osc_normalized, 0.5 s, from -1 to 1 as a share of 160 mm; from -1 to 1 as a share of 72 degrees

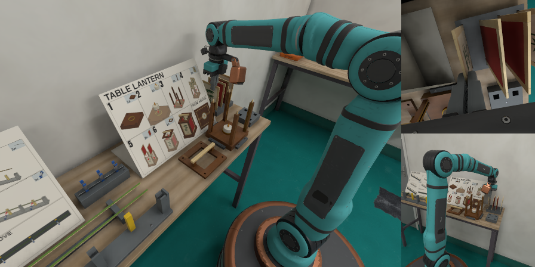R 653 -94 921, 0 -1 -100, 14 -99 1, 2. Base. Camera 82 524 1372, 54 -53 -66, -66 -75 6

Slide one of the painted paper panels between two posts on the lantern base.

[-0.004, 0.001, 0.279, 0.000, 0.000, 0.000, 1.00, 0.000, 0.000, 0.000]
